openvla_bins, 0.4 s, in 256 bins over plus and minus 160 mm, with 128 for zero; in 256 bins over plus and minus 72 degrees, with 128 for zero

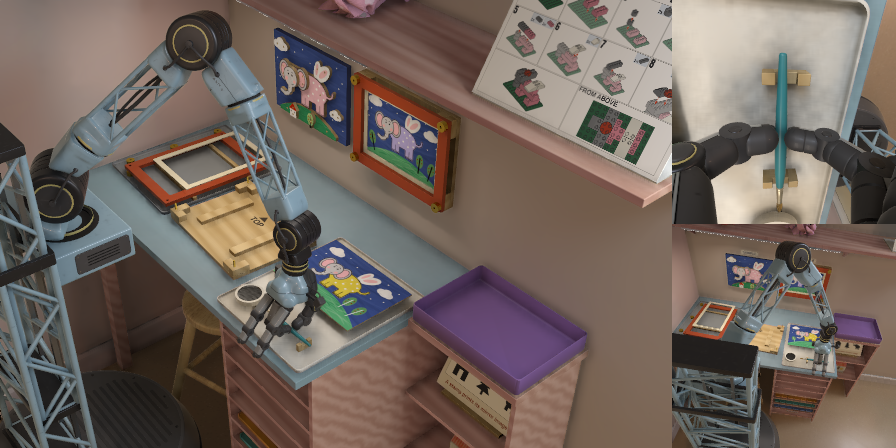R -108 252 2164, -8 85 53, -77 28 -57, 4, tips 0 -17 158, 30 116 164, 0 10 160, -30 116 164. Base. Camera 1482, 0 -82 -58

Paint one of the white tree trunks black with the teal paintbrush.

128 125 127 128 128 128 0 128 129 127 128 120 133 128 127 127 128 120 133 128 128 128
